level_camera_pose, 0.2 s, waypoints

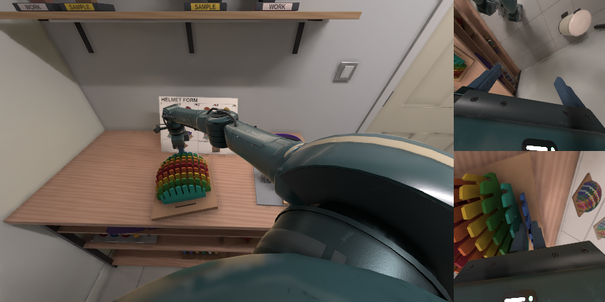R -214 496 565, 0 100 0, -20 0 98, 13. L -404 127 -147, -1 100 0, -71 0 -71, 110. Base. Head -45 41. Camera 585, 0 65 76, 100 0 0
R447624391500600500480500598013 L399532213499600500429500429110 B500500500 E500500

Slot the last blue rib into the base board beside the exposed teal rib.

R447612391499600499479500598013 L399532213500600500429500429110 B500501500 E501500
